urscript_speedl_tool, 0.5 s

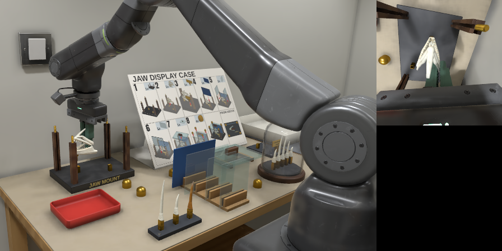R -270 345 992, -4 100 5, -82 -6 57, 4. Base. Camera 436, 1 27 96, 100 -4 0

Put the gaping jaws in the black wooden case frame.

speedl(in_tool([-0.001, -0.001, 0.003, 0.00, 0.00, 0.00]), a=5)
rq_move(254)
set_base([0.000, 0.000, 0.000])
